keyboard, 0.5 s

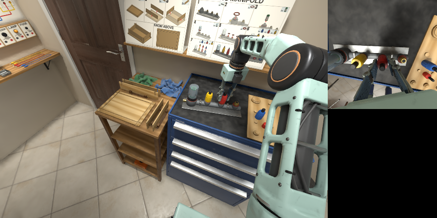R 324 513 580, 0 100 0, 100 0 9, 33. Base. Camera 606, 0 72 69, 100 0 0

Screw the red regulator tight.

> z15
